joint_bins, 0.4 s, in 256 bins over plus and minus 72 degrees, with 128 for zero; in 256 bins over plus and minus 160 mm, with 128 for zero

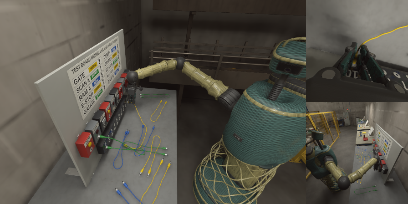R joints 148 76 32 95 -81 -86 45, 664 -669 100, 5 -4 -100, 55 84 0, 12. Torso joints 488. Base. Camera 969 320 831, -37 -72 -58, -90 44 2

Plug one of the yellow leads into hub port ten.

128 128 128 128 128 128 128 79 128 128 128 128
